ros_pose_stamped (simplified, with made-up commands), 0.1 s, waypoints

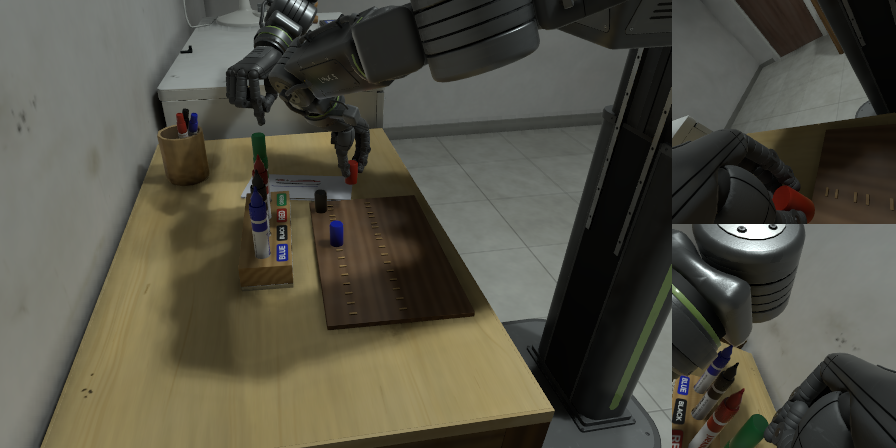R 565 -52 923, 15 36 -92, 57 73 38, 0, tips 18 37 67, 16 30 100, 5 36 63, -8 34 56, -19 32 50. L 418 -42 834, 0 1 -100, 72 69 0, 14, tips 12 -26 105, 20 -52 106, 5 -53 105, -9 -34 51, -18 -34 45. Base. Camera 555 682 1195, -13 -83 -54, -99 16 -1
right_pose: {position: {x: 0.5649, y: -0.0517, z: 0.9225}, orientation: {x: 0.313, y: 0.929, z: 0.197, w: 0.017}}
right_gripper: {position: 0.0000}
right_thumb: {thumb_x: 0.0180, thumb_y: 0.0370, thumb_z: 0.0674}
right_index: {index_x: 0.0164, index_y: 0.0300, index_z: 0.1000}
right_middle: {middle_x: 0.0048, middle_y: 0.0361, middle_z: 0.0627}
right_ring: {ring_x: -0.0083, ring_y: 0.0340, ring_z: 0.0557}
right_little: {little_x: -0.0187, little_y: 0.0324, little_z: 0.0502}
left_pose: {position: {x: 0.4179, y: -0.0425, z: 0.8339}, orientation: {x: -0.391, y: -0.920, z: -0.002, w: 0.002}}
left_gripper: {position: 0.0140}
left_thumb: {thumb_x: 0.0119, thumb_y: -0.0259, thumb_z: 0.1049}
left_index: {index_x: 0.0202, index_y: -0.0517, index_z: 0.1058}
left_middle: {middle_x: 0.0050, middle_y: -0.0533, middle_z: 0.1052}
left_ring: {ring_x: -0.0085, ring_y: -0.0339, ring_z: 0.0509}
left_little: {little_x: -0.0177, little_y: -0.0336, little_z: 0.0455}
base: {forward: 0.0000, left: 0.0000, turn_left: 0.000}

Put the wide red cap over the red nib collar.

right_pose: {position: {x: 0.5628, y: -0.0706, z: 0.9308}, orientation: {x: 0.314, y: 0.928, z: 0.199, w: 0.017}}
right_thumb: {thumb_x: 0.0180, thumb_y: 0.0373, thumb_z: 0.0674}
right_index: {index_x: 0.0154, index_y: 0.0356, index_z: 0.1029}
right_middle: {middle_x: 0.0048, middle_y: 0.0361, middle_z: 0.0626}
right_ring: {ring_x: -0.0082, ring_y: 0.0338, ring_z: 0.0560}
right_little: {little_x: -0.0185, little_y: 0.0324, little_z: 0.0505}
left_pose: {position: {x: 0.4907, y: -0.0103, z: 0.8979}, orientation: {x: -0.191, y: -0.981, z: 0.000, w: 0.002}}
left_gripper: {position: 0.0005}
left_thumb: {thumb_x: 0.0141, thumb_y: -0.0371, thumb_z: 0.1019}
left_index: {index_x: 0.0195, index_y: -0.0463, index_z: 0.1042}
left_middle: {middle_x: 0.0047, middle_y: -0.0508, middle_z: 0.1045}
left_ring: {ring_x: -0.0085, ring_y: -0.0349, ring_z: 0.0485}
left_little: {little_x: -0.0177, little_y: -0.0340, little_z: 0.0436}
base: {forward: 0.0006, left: -0.0004, turn_left: 0.000}
